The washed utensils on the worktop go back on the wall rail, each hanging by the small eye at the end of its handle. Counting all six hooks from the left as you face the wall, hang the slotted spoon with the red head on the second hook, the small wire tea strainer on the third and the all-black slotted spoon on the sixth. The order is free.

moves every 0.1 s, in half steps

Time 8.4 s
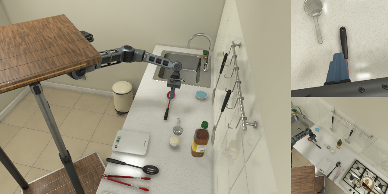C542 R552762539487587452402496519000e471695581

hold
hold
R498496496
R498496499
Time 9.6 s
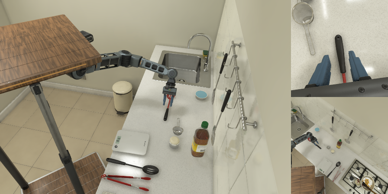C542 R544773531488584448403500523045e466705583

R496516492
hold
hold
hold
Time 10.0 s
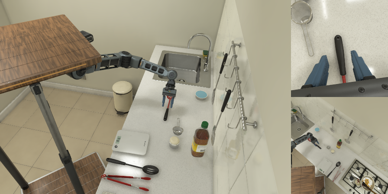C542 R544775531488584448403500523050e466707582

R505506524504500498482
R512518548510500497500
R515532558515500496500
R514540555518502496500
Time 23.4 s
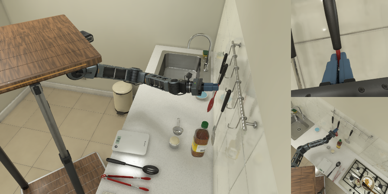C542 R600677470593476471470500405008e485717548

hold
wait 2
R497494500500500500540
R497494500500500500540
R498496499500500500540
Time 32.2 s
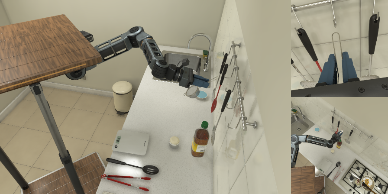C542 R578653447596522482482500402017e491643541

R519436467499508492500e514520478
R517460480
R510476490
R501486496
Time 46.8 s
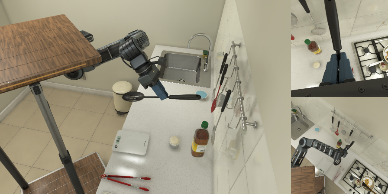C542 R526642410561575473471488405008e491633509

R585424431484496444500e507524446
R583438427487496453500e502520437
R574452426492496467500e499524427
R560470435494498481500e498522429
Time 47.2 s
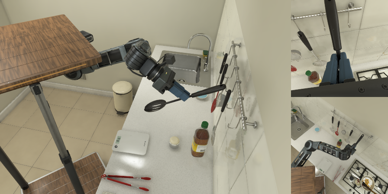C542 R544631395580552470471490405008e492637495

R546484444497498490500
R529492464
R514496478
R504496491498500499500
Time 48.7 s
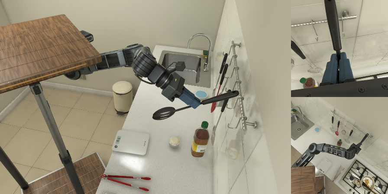C542 R549632386579554470471489405008e490639484

R482530467505500526500
R482538470506502529500
R484542478508502530500
R485542487507500528500
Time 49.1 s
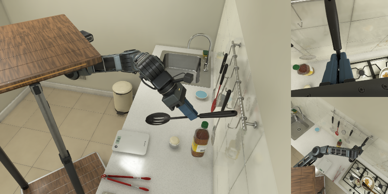C542 R547641380564572473473488404008e486640473

R488534493504500515500
R494522498
R496514502500500503500
R494510501502500504500
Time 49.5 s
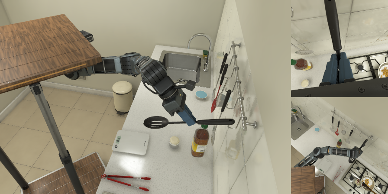C542 R546647379561575474474488404008e486643471

R494508501502500504500
R496510502501500506500
R496516502
R496518502502500507500
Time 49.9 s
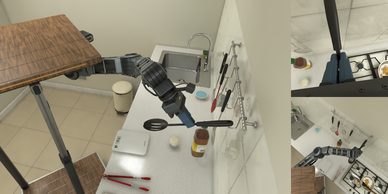C542 R546650379559577474474488404008e487644471

R496516502
R497514500
R497512500
R497510500498500499500
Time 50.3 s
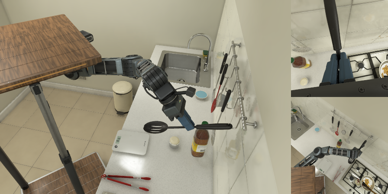C542 R546653379559577474474488404008e488647471

R496508502500500500500
hold
hold
hold
R504520501497498490500
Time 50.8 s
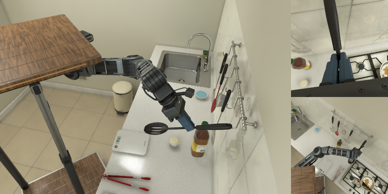C542 R546654379560576474473488404008e488648472

R514538498495498474500e523532537
R522546497493500465500e525538541
R526546495492500464500
R529544494490500463500
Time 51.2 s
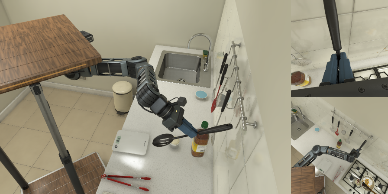C542 R551663378578555470471490405008e494656480

R533542492490500463500
R536536492490500463500
R542534491491498461500
R544530490491498461500
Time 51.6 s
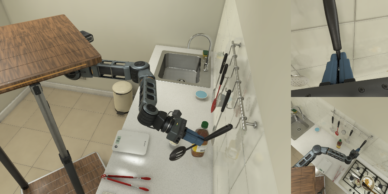C542 R560671376591525467468493406008e496666484

R545526489490500460500
R548520488490500460500
R548516488490500460500
R545510489491500461500
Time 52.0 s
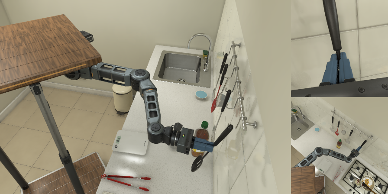C542 R572676373594491466466496406008e496677480

R538506493492500467500
R521502495496500482500
hold
hold
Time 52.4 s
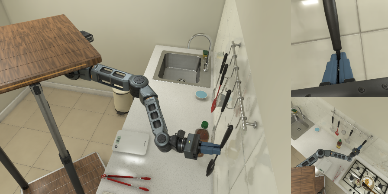C542 R577677372591475467466498406008e494682475

R496500502502500501540
R497500500500500500540
R497500500500500500540
R496500502500500503540
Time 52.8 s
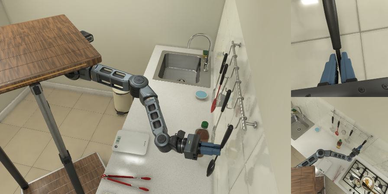C542 R577678372591475467465499406017e494683475

R496492502502500501533
R496492502500500500500
hold
hold
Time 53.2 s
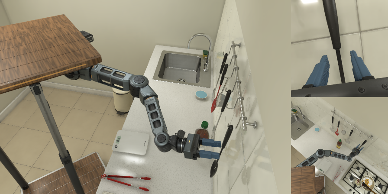C542 R577678372591476467465498406048e494682476

hold
R485496504
R470498508
R445502514e510496527
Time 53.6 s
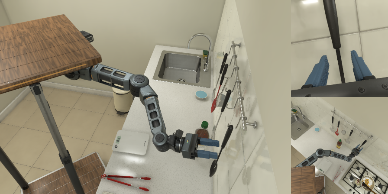C542 R575678373591476467465498406050e495682478

R423506518502500501540
R410510521505498511540
R405516522507498520540
R409514520511500523540
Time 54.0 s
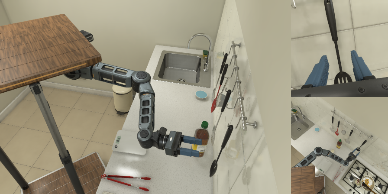C542 R556681377593484467466499406050e497682485

R419512520511500523540
R431510516509500519539e503488512
R443506513506500512500
R460502508
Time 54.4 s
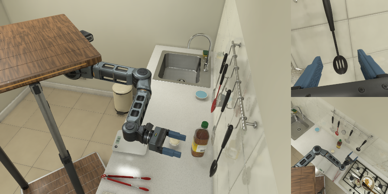C542 R542684380594499465465500406082e498680489

R474500505
R486498502
hold
hold
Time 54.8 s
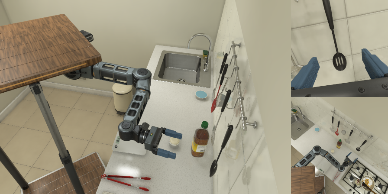C542 R539684381594499466466500406094e498680489

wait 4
R496496499
hold
hold
hold
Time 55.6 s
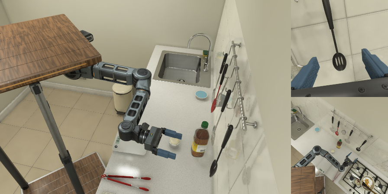C542 R538684381594499466466500406094e498680489

hold
hold
hold
hold
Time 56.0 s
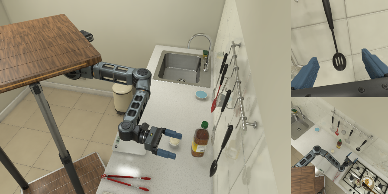C542 R538684381594499466466500406094e498680489

hold
hold
hold
hold
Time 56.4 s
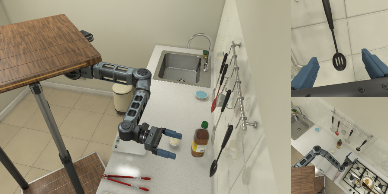C542 R538684381594499466466500406094e498680489

done
